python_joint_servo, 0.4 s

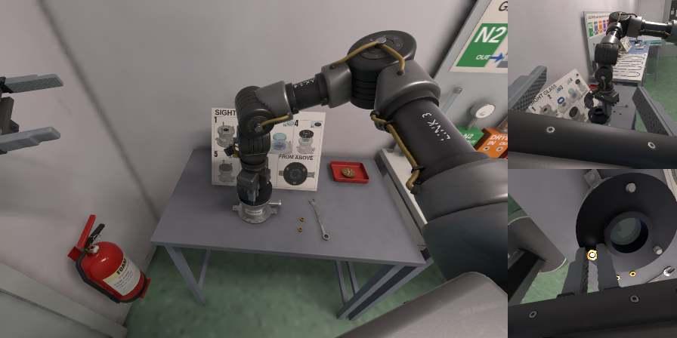R joints 106 21 -116 102 -67 10 -56, 523 -168 141, 0 0 -100, 72 -70 0, 12. L joints 64 41 -23 93 -63 41 -131, 555 181 476, 0 -100 4, -94 -1 -34, 110. Torso joints 759. Base. Camera 129 -28 640, 69 -25 -68, -34 -94 0
right.servo_j([1.844, 0.359, -2.028, 1.774, -1.172, 0.178, -0.977])
right.gripper.move(0.012)
left.servo_j([1.124, 0.723, -0.400, 1.615, -1.092, 0.720, -2.287])
left.gripper.move(0.110)
torso.move(0.759)
base.move(0.000, 0.000, 0.000)

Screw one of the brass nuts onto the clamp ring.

right.servo_j([1.807, 0.370, -1.970, 1.765, -1.225, 0.157, -0.004])
right.gripper.move(0.009)
left.servo_j([1.120, 0.724, -0.399, 1.616, -1.090, 0.720, -2.289])
torso.move(0.760)
